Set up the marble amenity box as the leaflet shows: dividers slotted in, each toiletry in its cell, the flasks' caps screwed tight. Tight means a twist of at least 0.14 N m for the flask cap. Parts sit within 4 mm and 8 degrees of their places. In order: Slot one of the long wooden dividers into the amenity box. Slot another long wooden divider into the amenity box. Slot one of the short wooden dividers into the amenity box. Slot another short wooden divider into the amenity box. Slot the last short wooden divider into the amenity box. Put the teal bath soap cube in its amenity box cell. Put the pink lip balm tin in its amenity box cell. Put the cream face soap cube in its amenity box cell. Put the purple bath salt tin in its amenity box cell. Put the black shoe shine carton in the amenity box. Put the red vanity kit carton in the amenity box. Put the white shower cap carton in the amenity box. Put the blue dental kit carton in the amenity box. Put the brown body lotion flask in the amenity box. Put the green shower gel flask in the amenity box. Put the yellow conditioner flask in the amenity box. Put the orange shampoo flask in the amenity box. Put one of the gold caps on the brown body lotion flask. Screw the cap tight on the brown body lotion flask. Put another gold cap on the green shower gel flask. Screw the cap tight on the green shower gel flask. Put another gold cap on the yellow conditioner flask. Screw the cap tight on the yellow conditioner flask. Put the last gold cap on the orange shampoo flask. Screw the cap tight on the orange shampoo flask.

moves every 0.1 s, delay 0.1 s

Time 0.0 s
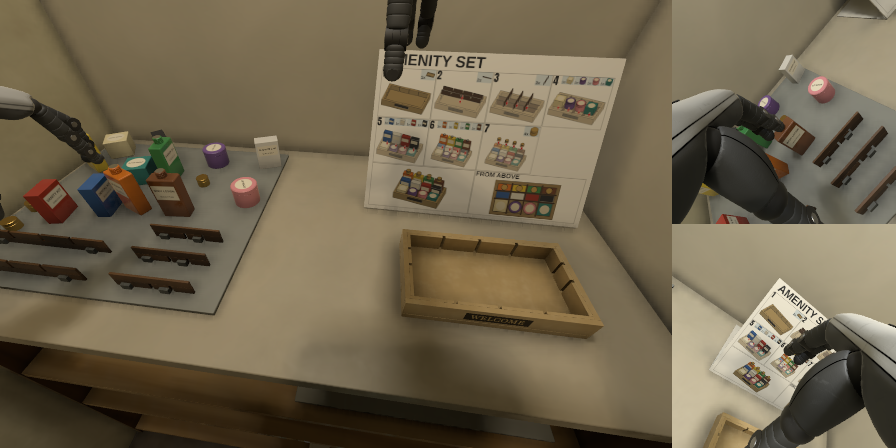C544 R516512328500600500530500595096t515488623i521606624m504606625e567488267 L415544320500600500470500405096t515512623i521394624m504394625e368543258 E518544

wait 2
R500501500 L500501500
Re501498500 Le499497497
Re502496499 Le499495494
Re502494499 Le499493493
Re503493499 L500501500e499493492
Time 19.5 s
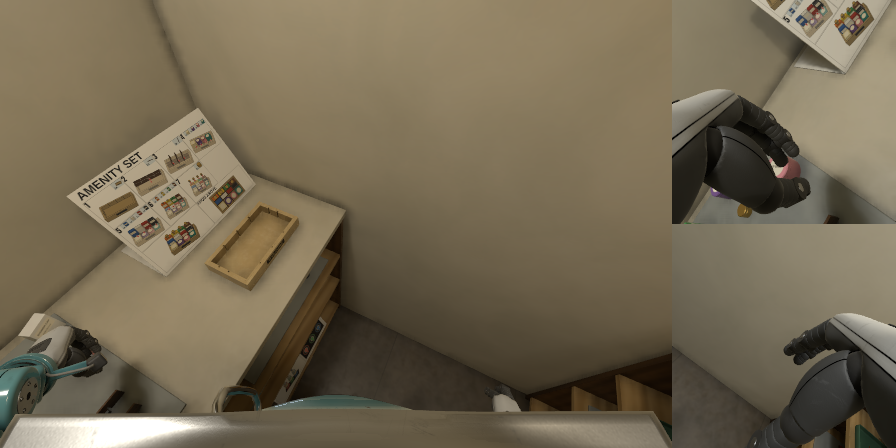C552 R580681264500600500547500588096t515488623i521606624m504606625e616581222 L387640283500600500566500425022t515472624i523435625m507435625e419592193 E500552

hold
hold
E504501
E523503
E554508
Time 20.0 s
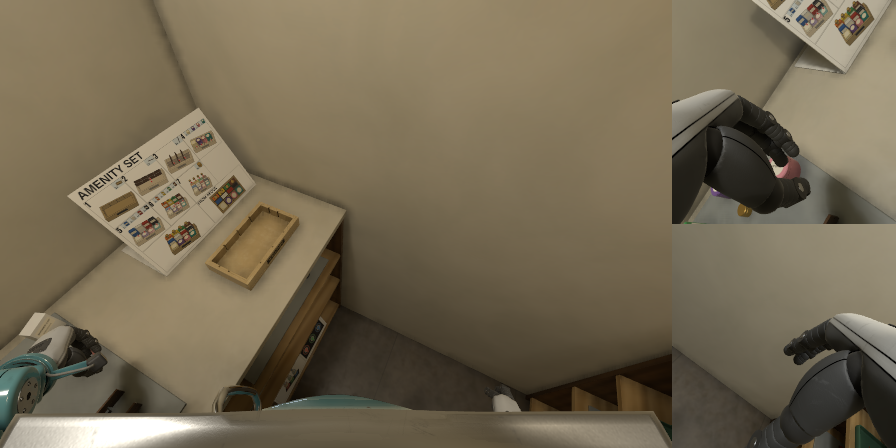C552 R580681264500600500548500588096t515488623i521606624m504606625e616581221 L388639284500600500565500424022t515472624i523435625m507435625e419592194 E500552

E588513
E611517
E617517
E604515
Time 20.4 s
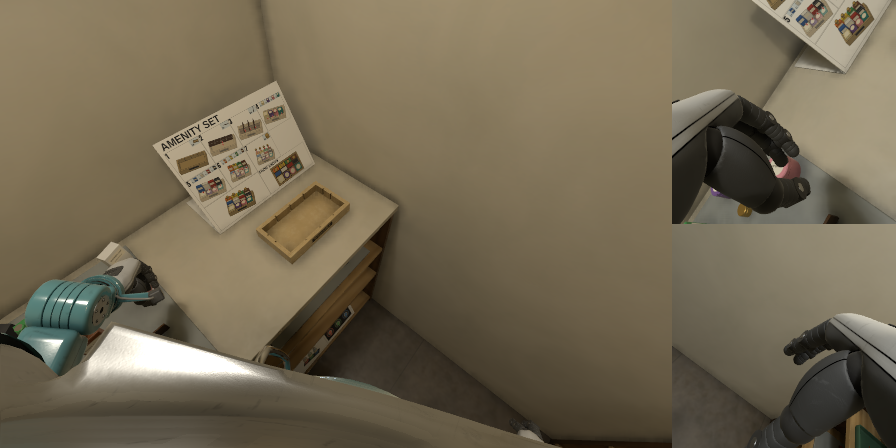C555 R586680234500600500576500565096t515488623i521606624m504606625e604581182 L414639323500600500533500406022t515472624i523435625m507435625e410591227 E521555

E575511
hold
hold
hold
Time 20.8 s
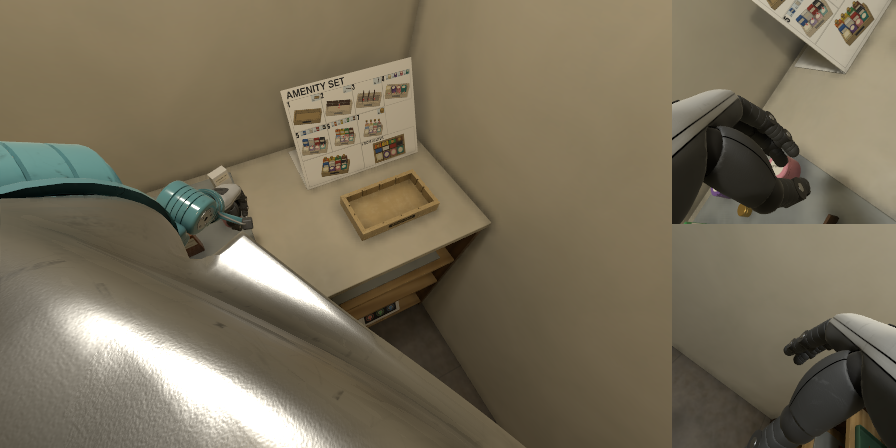C558 R582679208500600500593500538096t515488623i521606624m504606625e583580153 L446638346500600500502500400022t515472624i523435625m507435625e413590257 E540558

hold
hold
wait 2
L496498496
L489496491
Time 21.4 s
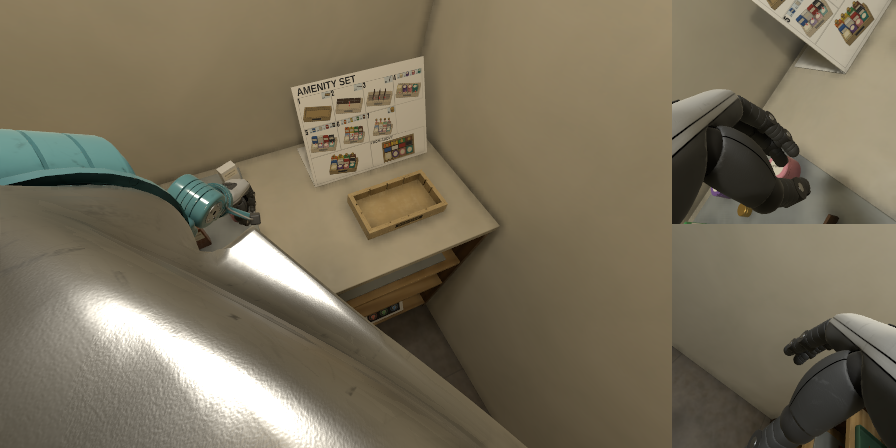C558 R582679207500600500593500537096t515488623i521606624m504606625e582580152 L447638347500600500501500400022t515472624i523435625m507435625e413590257 E540558

L478495483500499500500
L469496475500498500500
L462497469500495500500
L459497466500493500500
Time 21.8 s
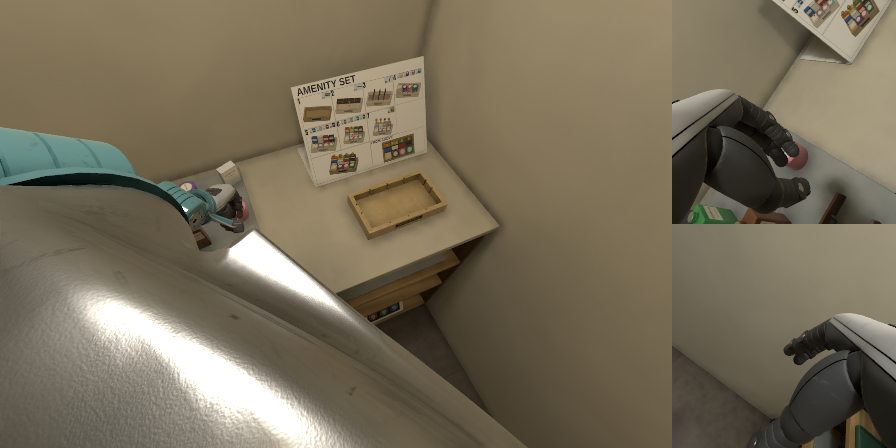C558 R582679207500600500593500537096t515488623i521606624m504606625e582580152 L437636339500600500503500400022t515472624i523435625m507435625e408581245 E540558

L457497466500492500500
L457497466500492500500
L457497466500492500500
L457498465500491500500e515476465
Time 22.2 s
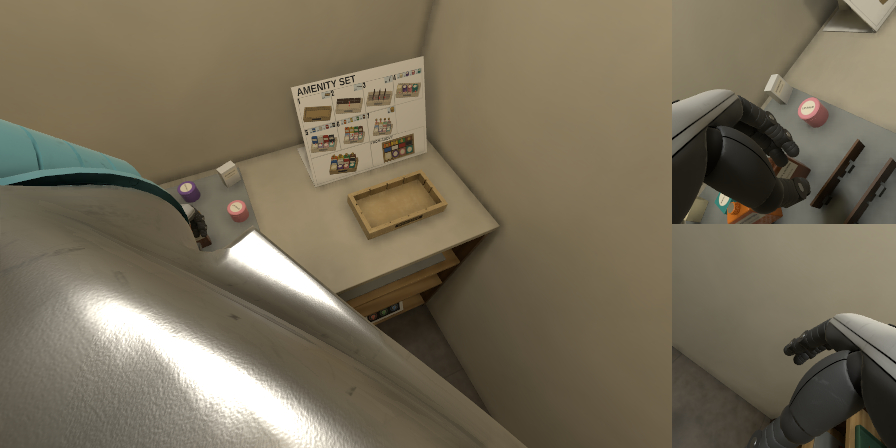C558 R582679207500600500593500537096t515488623i521606624m504606625e582580152 L420635324501600500514500401022t515472624i523435625m507435625e407566230 E540558

L457498465500491501500e529489465
L458498465500491501500e534496470
L458497465500492500500e531497477
L457497466500492500500e526498482
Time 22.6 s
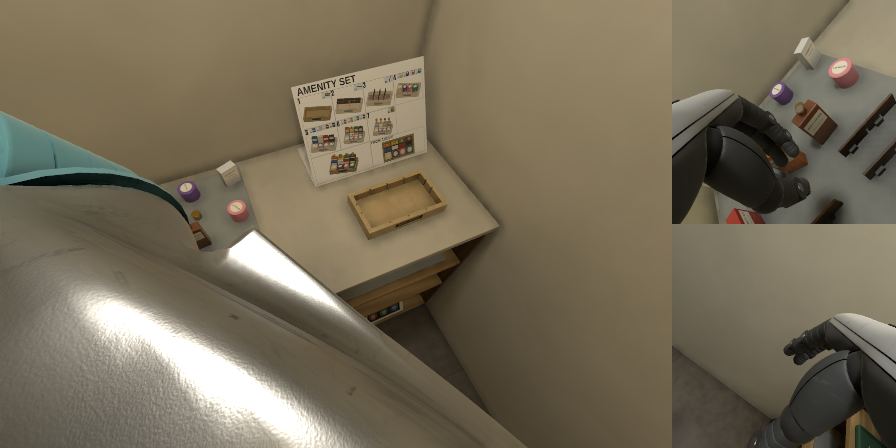C558 R582679207500600500593500537096t515488623i521606624m504606625e582580152 L402633310500600500527500404022t515472624i523435625m507435625e419563217 E540558

L457498466499492500500e520498487
L458498466499492500500e514498491
L460497467500494501500e510498494
L464498470500496501500e506498496
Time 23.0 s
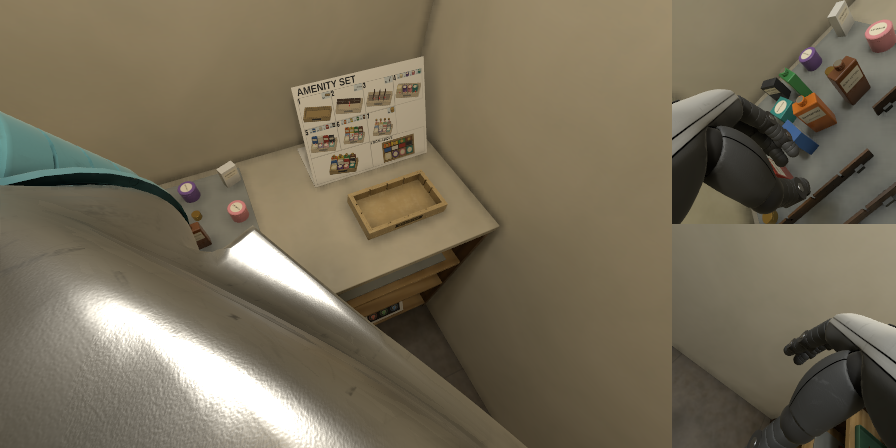C558 R582679207500600500593500537096t515488623i521606624m504606625e582580152 L384632295501600500537500407022t515472624i523435625m507435625e426561213 E540558

L473498479e502498498
L483499487e499499500
L492500494
L498500498
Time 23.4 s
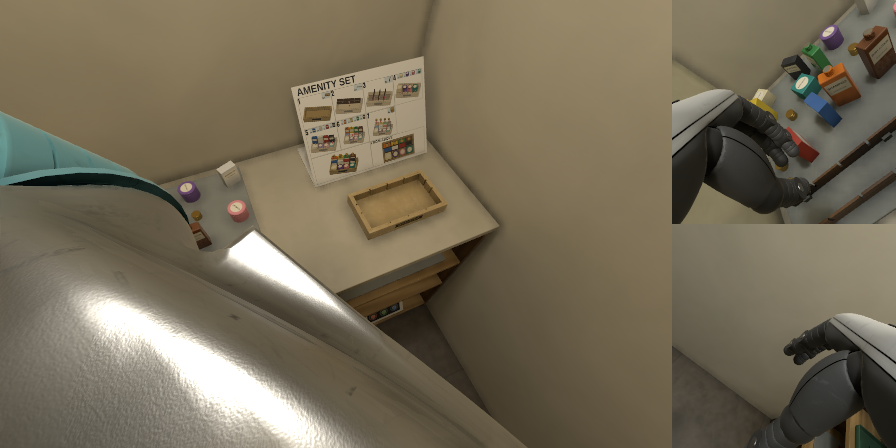C558 R582679207500600500593500537096t515488623i521606624m504606625e582580152 L374632287500600500539500408022t515472624i523435625m507435625e426561212 E540558

hold
hold
hold
R500502500 L500502500
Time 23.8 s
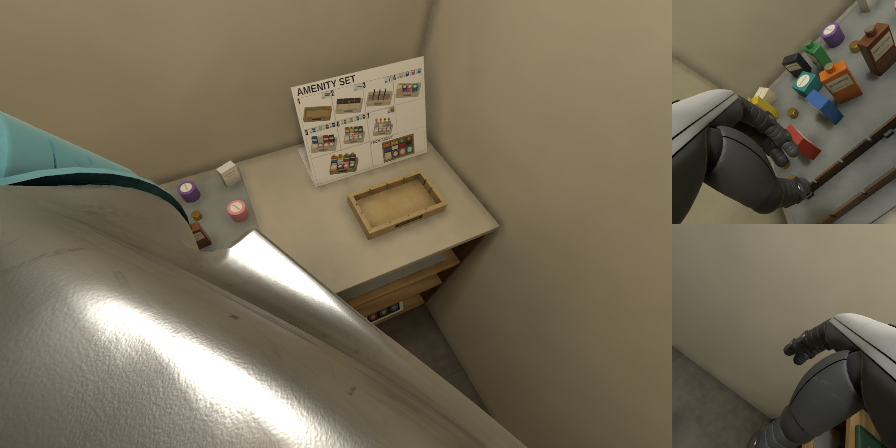C558 R582679207500600500593500537096t515488623i521606624m504606625e582580152 L374632287500600500539500408022t515472624i523435625m507435625e426561212 E540558

R500507500e490508494 L500507500e501507500
R500514500e483516490 L500514500e501514501
R499520499e480522490 L500520500e501520501
R500525500e478525493 L500525500e501522502
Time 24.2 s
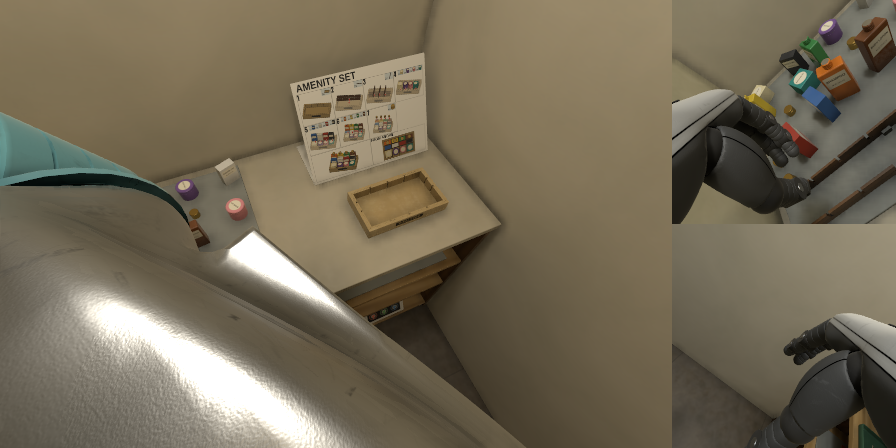C558 R582680207500600500593500537096t515488623i521606624m504606625e576580149 L374632287500600500539500408022t515472624i523435625m507435625e426561212 E540558

R500526500e480525495 L500526500e500522502
R500523499e484523496 L500523500e500521502
R500521500e487521496 L500521500e501520501
R500520500e487521497 L500520500e501519501
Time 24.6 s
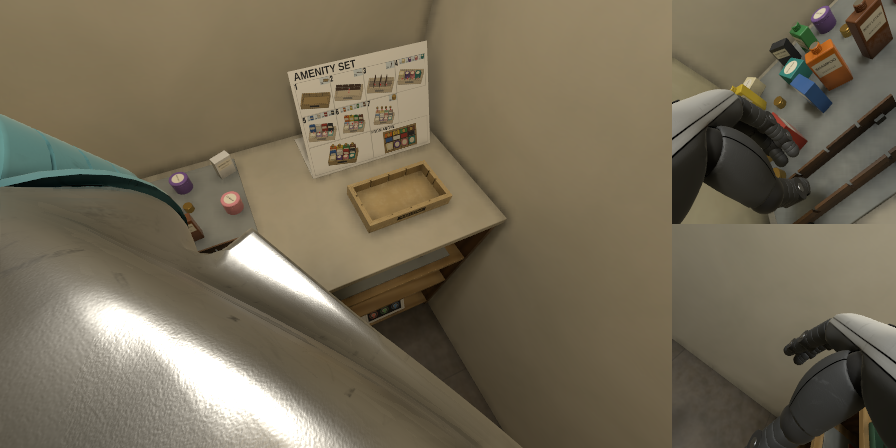C558 R581681206500600500593500537096t515488623i521606624m504606625e568582146 L373633286500600500539500408022t515472624i523435625m507435625e425561212 E540558

R500520500e486521497 L500520500e500519501
R500520500e486521497 L500519500e500518501
R500520500e485521497 L500520500e501519501
R499521500e481522498 L500521500e501519502
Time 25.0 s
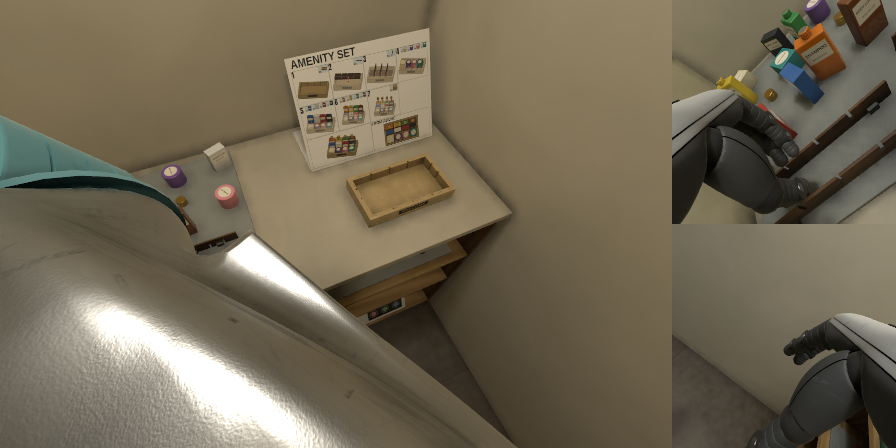C558 R580681205500600500593500537096t515488623i521606624m504606625e562582144 L372633285500600500539500408022t515472624i523435625m507435625e425560212 E540558

R500520500e478522498 L500521500e501519502
R500517500e476520497 L500517500e501517501
R500510500e474515497 L500511500e501512500
Re477508499
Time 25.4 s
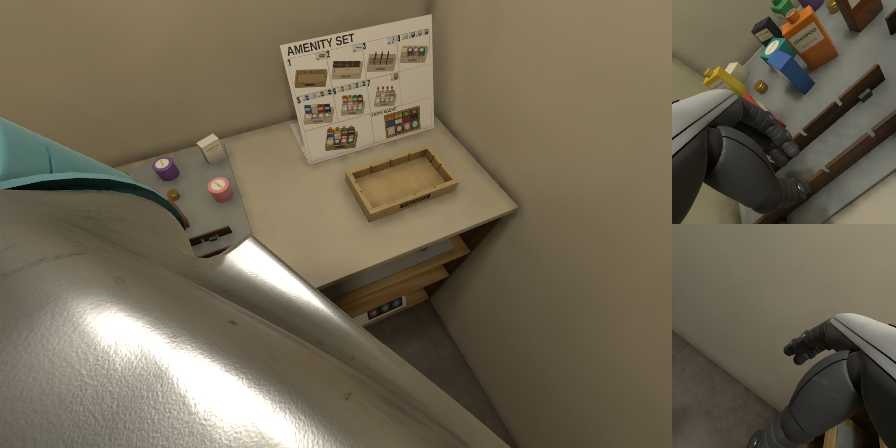C558 R579679204500600500593500537096t515488623i521606624m504606625e551581141 L371632284500600500539500408022t515472624i523435625m507435625e424559211 E540558

hold
hold
hold
R500501500
Lt500499500m500501500
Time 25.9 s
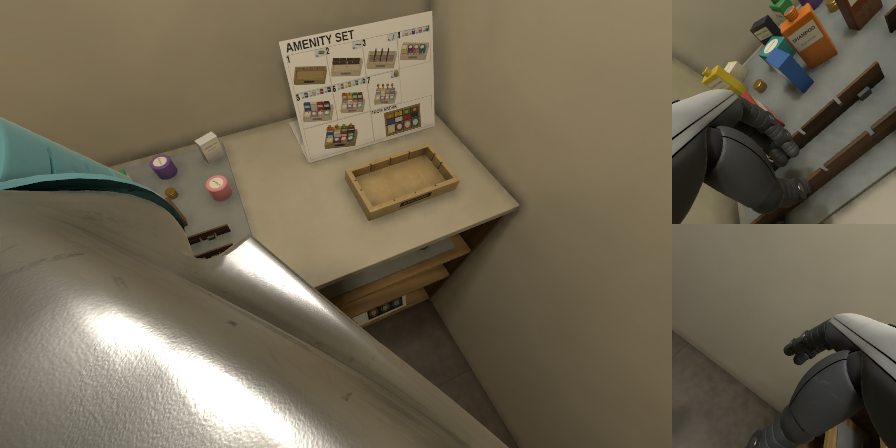C558 R579679204500600500593500537096t515488623i521606624m504606625e548581141 L371631284500600500539500408022t515472624i523435625m507435625e424558211 E540558

L501504500t500496500i500504500m500504500
L501509501e497501502
L501515501500499500500t500496500i500504500m500504500e495501503
L500518500t499497500i500504500m500504500e493502505
L501517500t499497500i500504500m500504500e494503505
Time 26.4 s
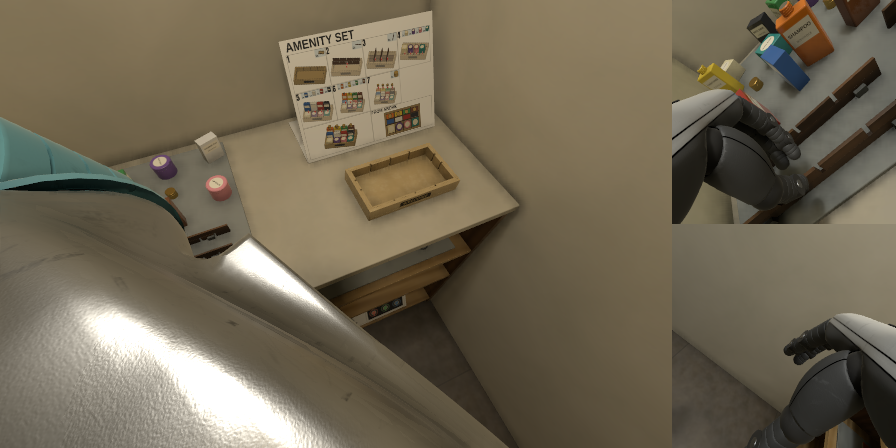C558 R579679204500600500593500537096t515488623i521606624m504606625e548581141 L372636284500600500540500408013t516467624i523439625m507439625e423559212 E540558

L501513500t500497500i500504500m500505500e494501504
L500507500t500496500i500504500m500505500e498500501
L499502499499500500500t500496500i500504500m500505500e499501501
Lt500496500i500505500m500505500e500500500
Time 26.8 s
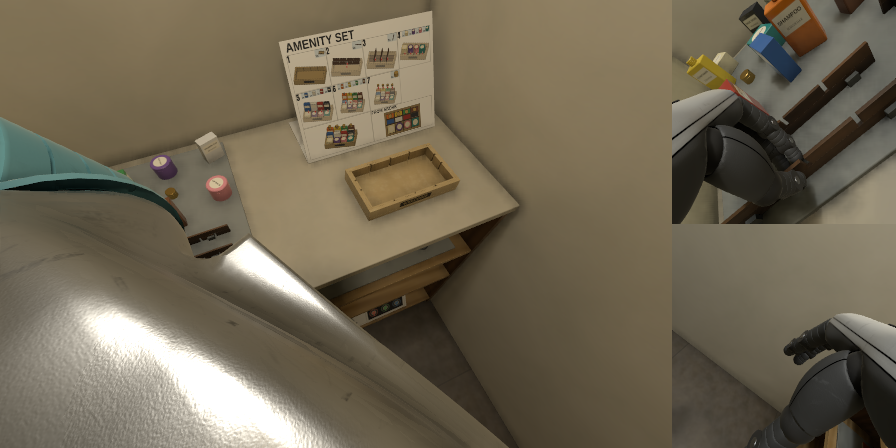C558 R579679204500600500593500537096t515488623i521606624m504606625e548581141 L372640284500600500540500408004t515464624i523444625m507445625e421560213 E540558

L500500500t500501500i500505500m499500500
Lt500495498i500501499m499503498
Lt501488496i499503498m499505497
Lt502482494i498506497m499508496
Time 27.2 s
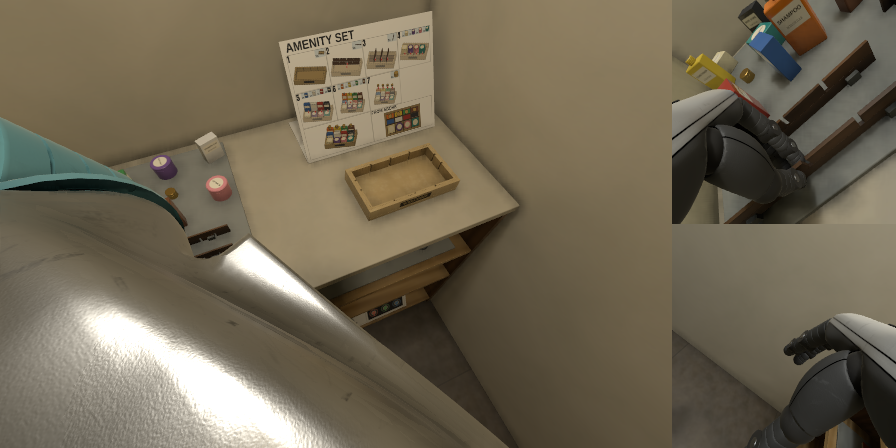C558 R579679204500600500593500537096t515488623i521606624m504606625e548581141 L372640284500600499540499408001t515463624i524447625m506447625e421560213 E540558

Lt502484494
Li498508497m499509496
hold
hold
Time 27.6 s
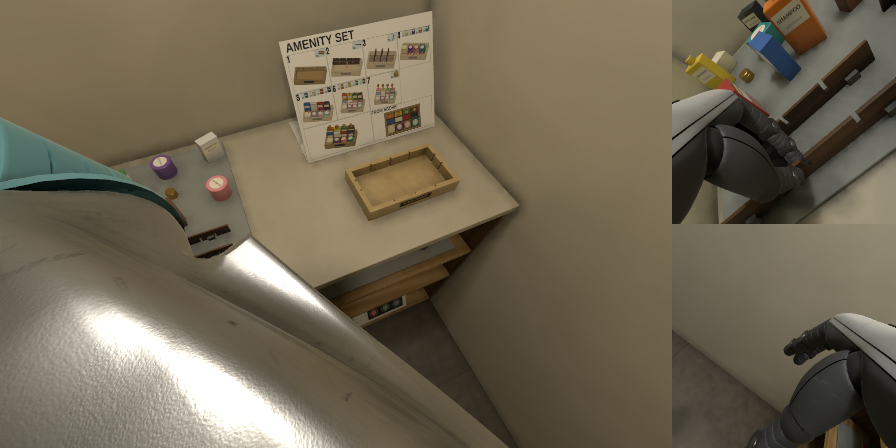C558 R579679204500600500593500537096t515488623i521606624m504606625e548581141 L372640284500600499540499408000t515461624i523447625m505447625e421560213 E540558

hold
Lt503485495
hold
hold
Li499507497
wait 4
L500493500e503499498
L500484500e506497495
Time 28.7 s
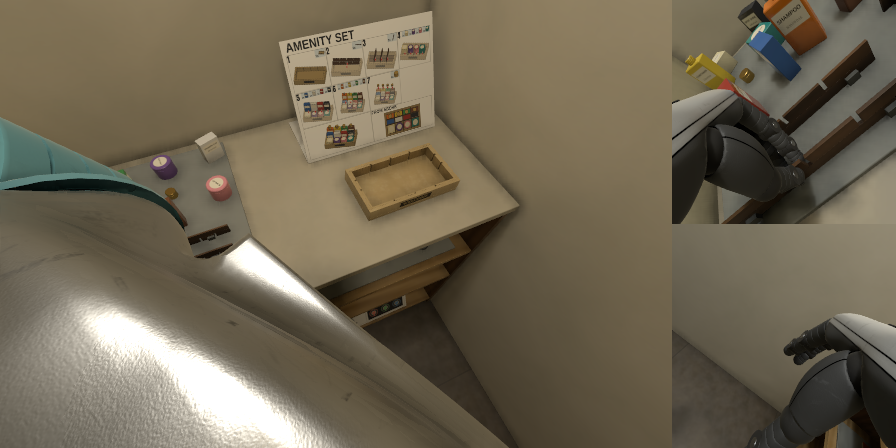C558 R579679204500600500593500537096t515488623i521606624m504606625e548581141 L372639284500600499540499408000t515461624i524447625m505447625e422559213 E540558

L501469501e510497493
L502456504e511497493
L505449510e509495493
L508448516e502495497
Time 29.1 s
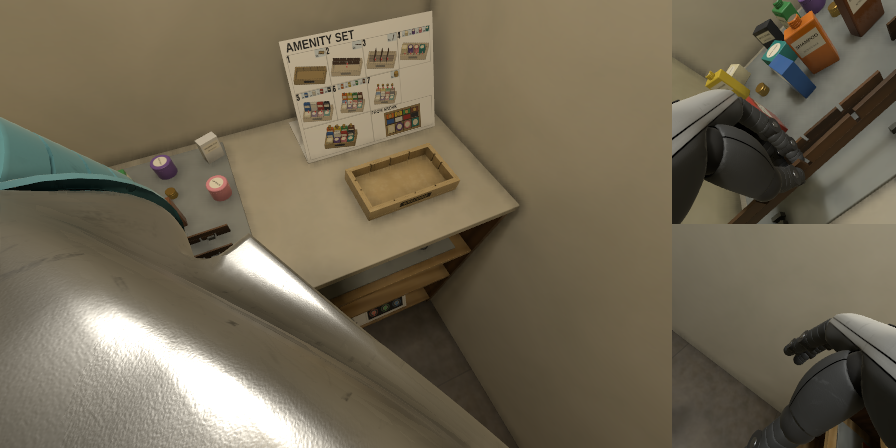C558 R579679204500600500593500537096t515488623i521606624m504606625e548581141 L373623286500600499540499408000t516461624i524447625m505447625e425558210 E540558

L513453526e494498502
L517462535e485501508
L521475544e478507515
L524485549e473513523
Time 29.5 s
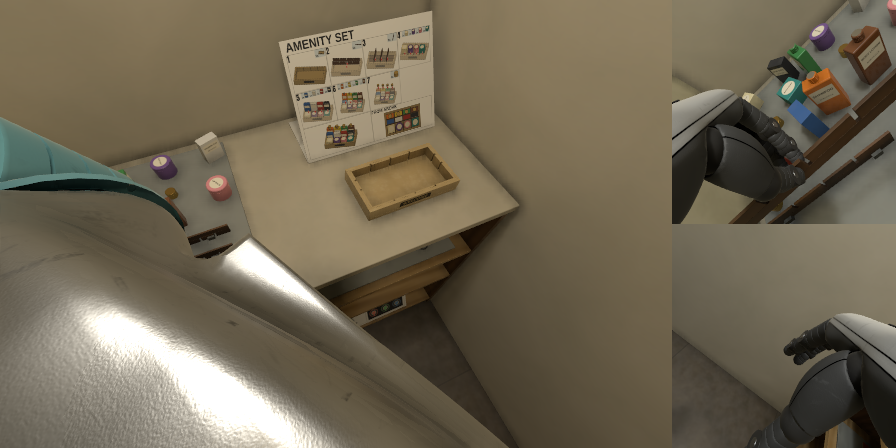C558 R579679204500600500593500537096t515488623i521606624m504606625e548581142 L379607299500600499540499408000t516461624i524447625m505447625e420558213 E540558

L525491552e467511528
L527495552e465511534
L529497551e475528542
L531498549e488546551
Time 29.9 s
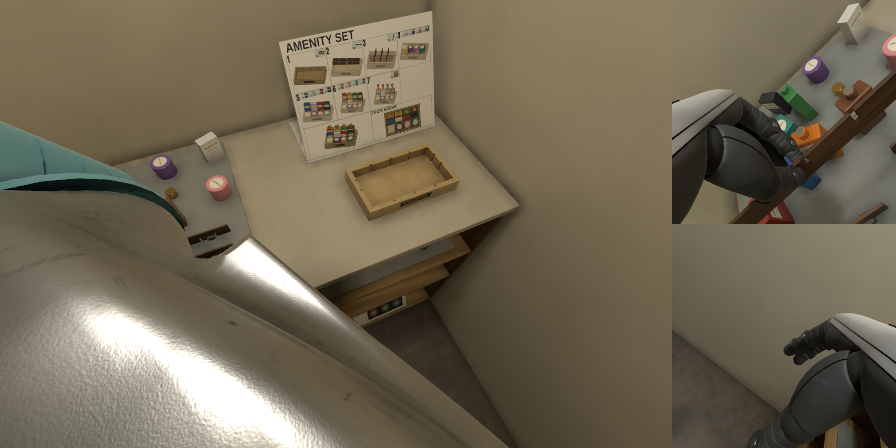C558 R579679204500600500593500537096t515488623i521606624m504606625e548581142 L390604321500600499540499408000t516461624i524447625m505447625e408566227 E540558

L534499547e492542553
L538500544e490529552
L542501540
L545502536
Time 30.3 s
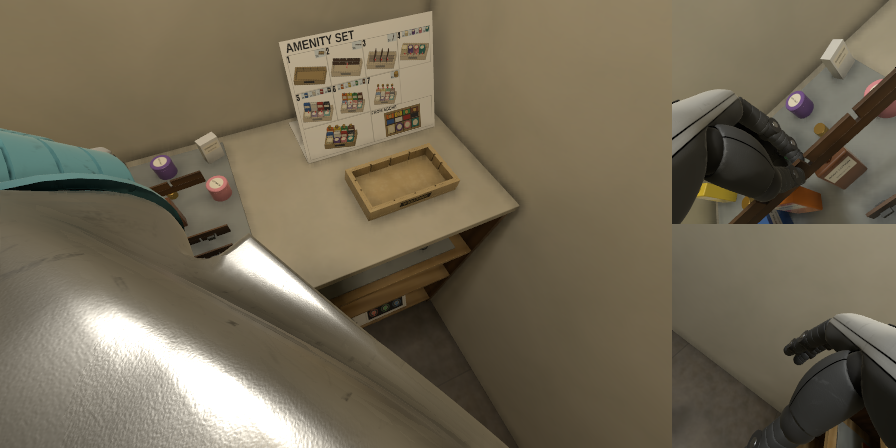C558 R579679204500600500593500537096t515488623i521606624m504606625e548581141 L406604339500600499540499409000t516461624i524447625m505448625e404580249 E540558

L548503532e495512549
L551505528e497510549
L553507523e504511548
L554507520
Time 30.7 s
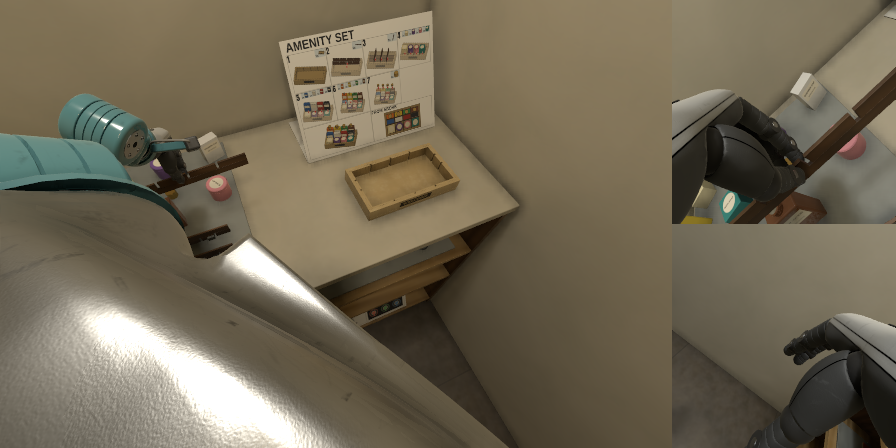C558 R579679204500600500593500537096t515488623i521606624m504606625e548581141 L427606351500600499540499409000t516461624i524447625m505448625e403585270 E540558

L555507516
L555509514
L556509512
L556509512
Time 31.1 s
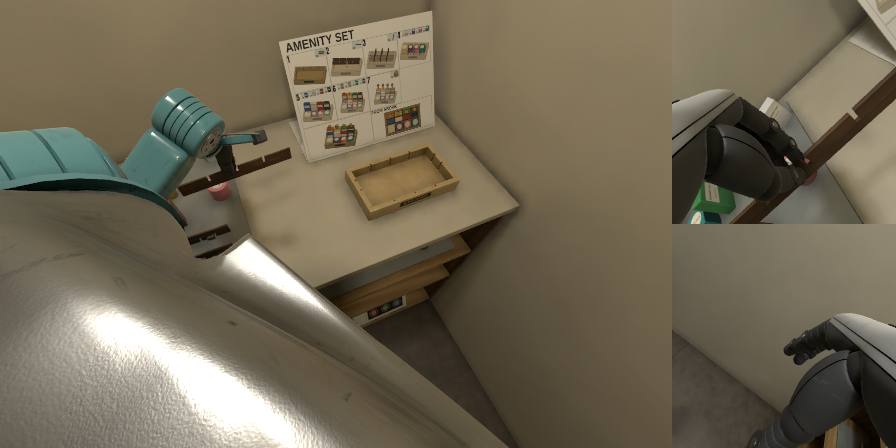C558 R579679204500600500593500537096t515488623i521606624m504606625e548581141 L449610358500600499541499409000t516461624i524447625m505448625e412591288 E540558

L556509512
L557509512499501500500e545513530
L557509512
L557509512
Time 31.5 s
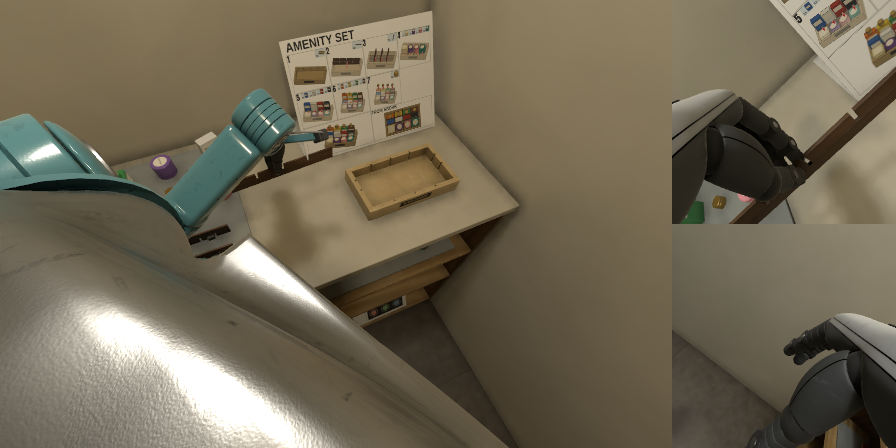C558 R579679204500600500593500537096t515488623i521606624m504606625e548581141 L473614363499600498540499408000t516461624i524447625m505448625e430596302 E540558

L556510512
L556509512
L556509512
L556509512500500500500
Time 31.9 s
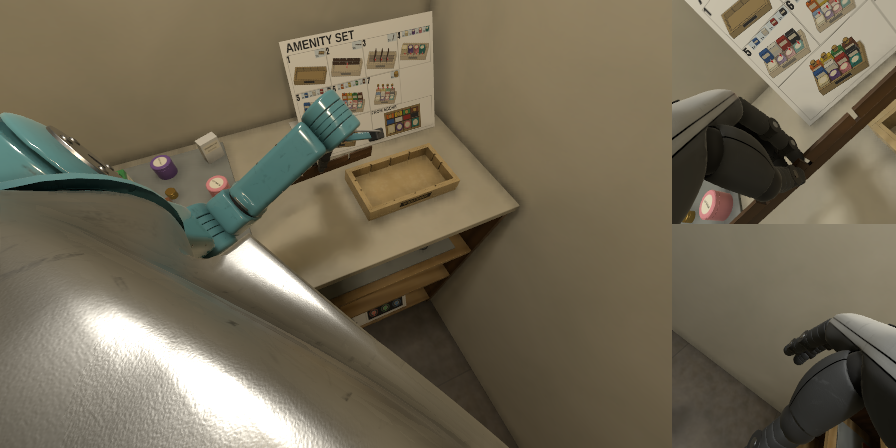C558 R579679204500600500593500537096t515488623i521606624m504606625e548581142 L496618368499600498540499408000t516461624i524447625m505448625e450597309 E540558

L556509512
L556509512
L556509512e544484513
L555509512e543480513
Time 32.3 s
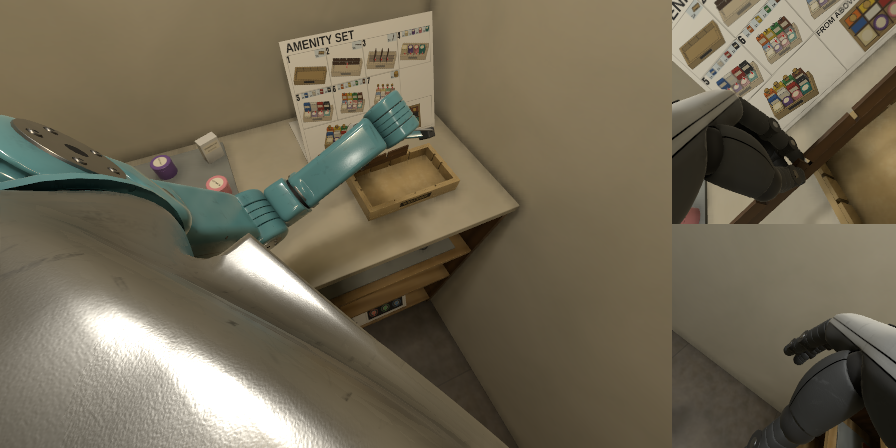C558 R579679204500600500593500537096t515488623i521606624m504606625e548581142 L520621374498600498540499408000t516461624i524447625m505448625e471592314 E540558

L552510512e543479509
L547511510
L532512507
L517511504
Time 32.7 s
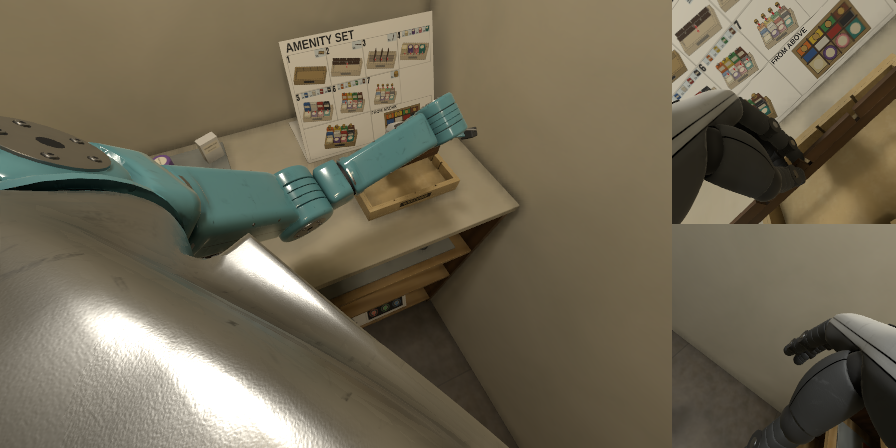C558 R579679204500600500593500537096t515488623i521606624m504606625e548581141 L538625378498600498540499408000t516461624i524447625m505448625e487584317 E540558

L505508501
hold
hold
L500501500
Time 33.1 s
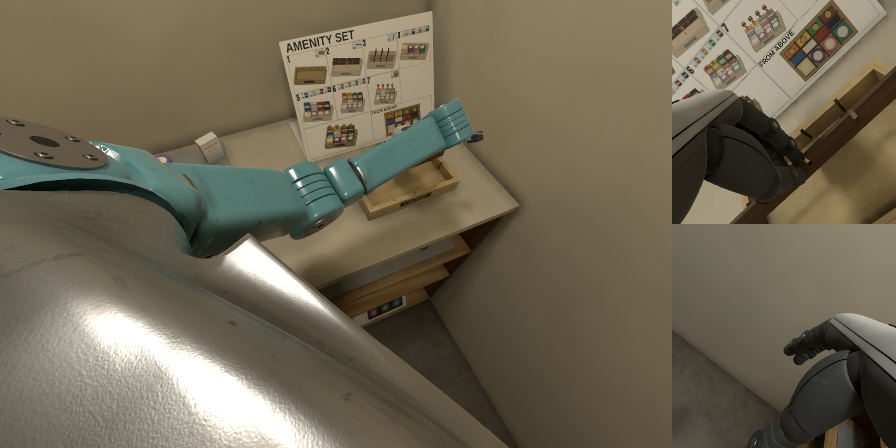C558 R579679204500600500593500537096t515488623i521606624m504606625e548581141 L540627378499600498540499408000t516461624i524447625m505448625e488583317 E540558

hold
hold
L500503500501502500500
L499507500501504501500
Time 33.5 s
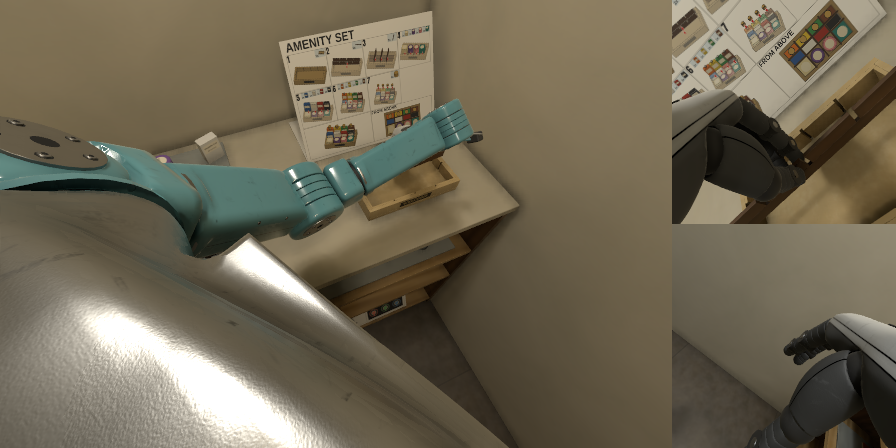C558 R579679204500600500593500537096t515488623i521606624m504606625e548581141 L540628378499600499539499408000t516461624i524447625m505448625e488583316 E540558

L499509500502505502500
L500507500502504502500
L500505500501503501500
hold
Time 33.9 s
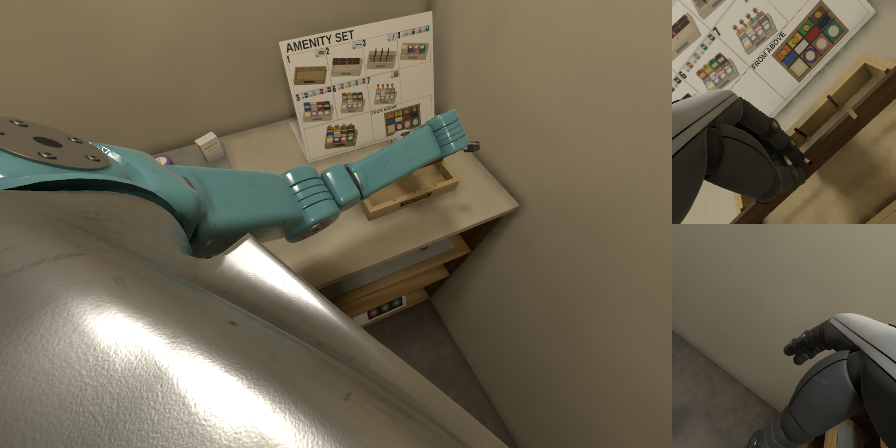C558 R579679204500600500593500537096t515488623i521606624m504606625e548581141 L540631378496600501534502406000t516461624i524447625m505448625e487585316 E540558

hold
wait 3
L499501499500499500500
L499502499
L500502499500500500500
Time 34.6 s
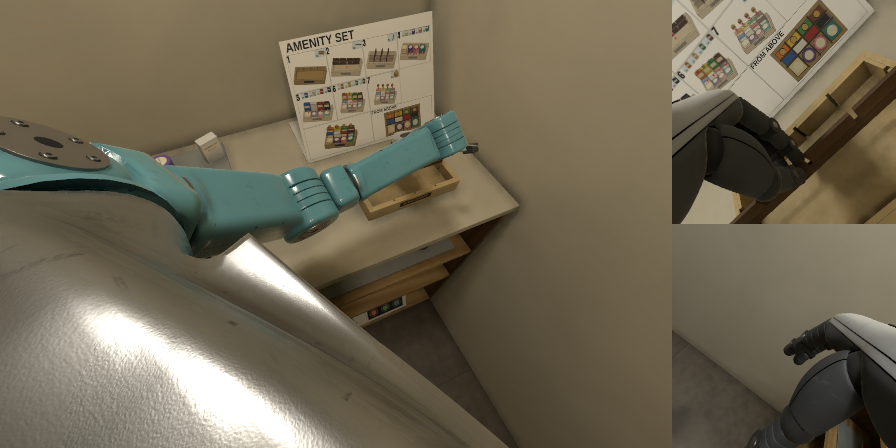C558 R579679204500600500593500537096t515488623i521606624m504606625e548581141 L539631378497600501534502406000t516461624i524447625m505448625e487585316 E540558

L501501500500501500500
L501501500
L501501499500501500500
L501502499
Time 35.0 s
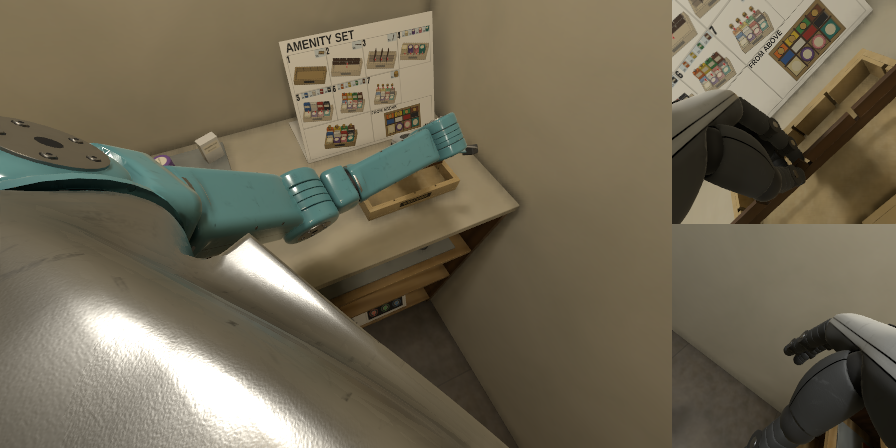C558 R579679204500600500593500537096t515488623i521606624m504606625e548581141 L540632378497600501533502406000t516461624i524447625m505448625e487585316 E540558

L501503500
L501503501500499499500
hold
L501500500500499500500
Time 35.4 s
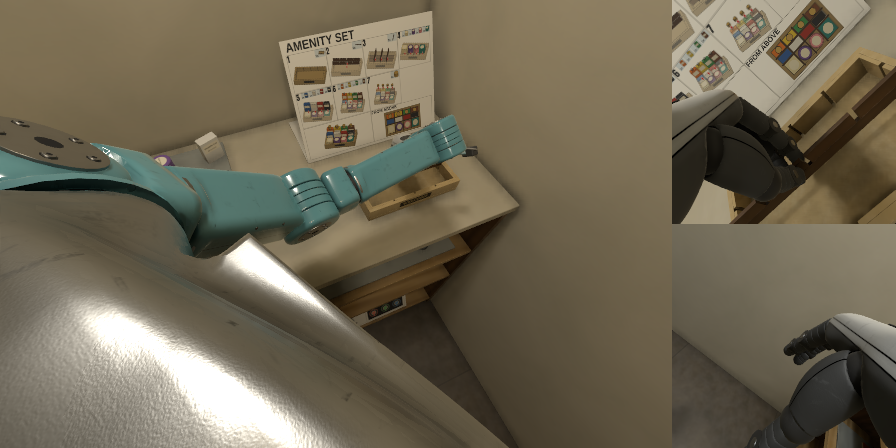C558 R579679204500600500593500537096t515488623i521606624m504606625e548581141 L540633378497600501534502406000t516461624i524446625m505448625e487585315 E540558

L501500499500499500500
L500500499
L499501500
L499501502500501500500
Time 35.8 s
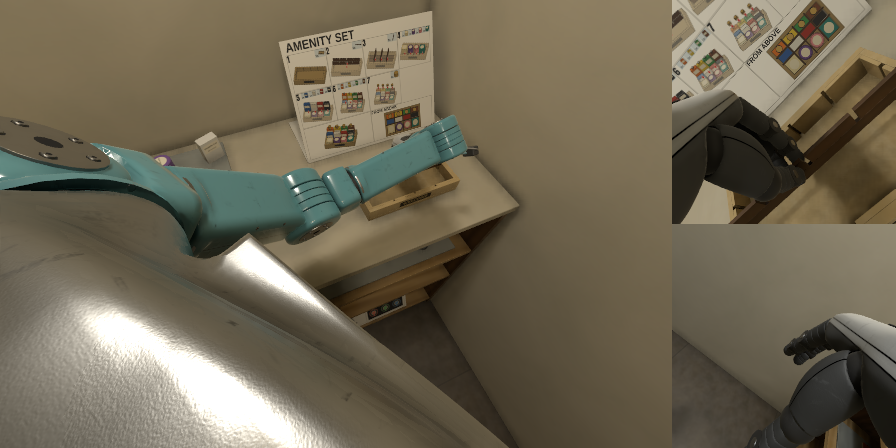C558 R579679204500600500593500537096t515488623i521606624m504606625e548581141 L540633378497600501534502406000t516461624i524446625m505448625e487585315 E540558

L499501502500502500500
L499501501
L499502499501500499500
L499502499501499499500
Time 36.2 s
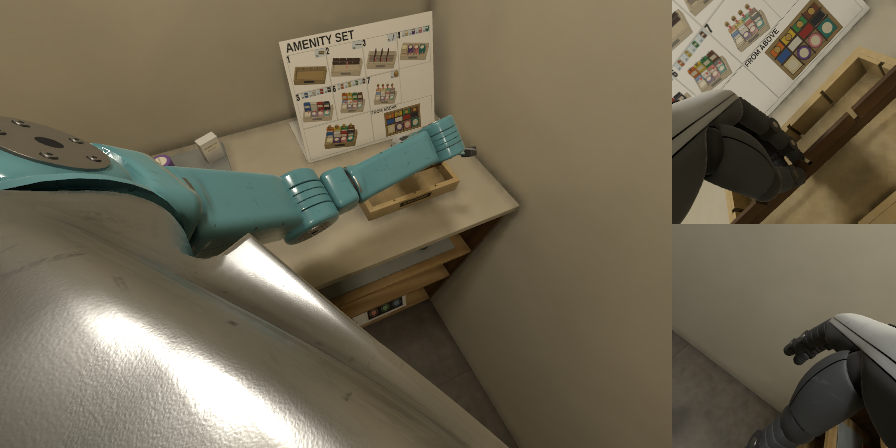C558 R579679204500600500593500537096t515488623i521606624m504606625e548581141 L540634378498600501533502406000t516461624i524446625m505448625e486585315 E540558

hold
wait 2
L501501500
L501503500
L501504500
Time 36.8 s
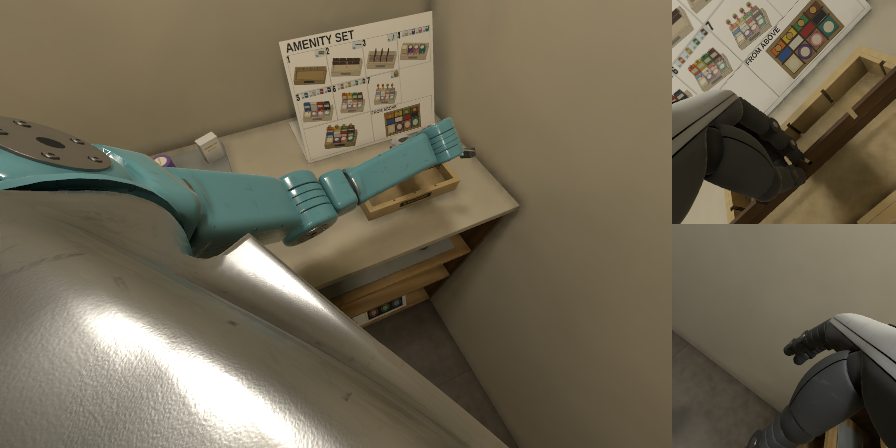C558 R579679204500600500593500537096t515488623i521606624m504606625e548581141 L540634378498600501534502406000t516461624i524446625m505448625e487586315 E540558

L500505499
L500505499
L500506500500500499500
L500505500
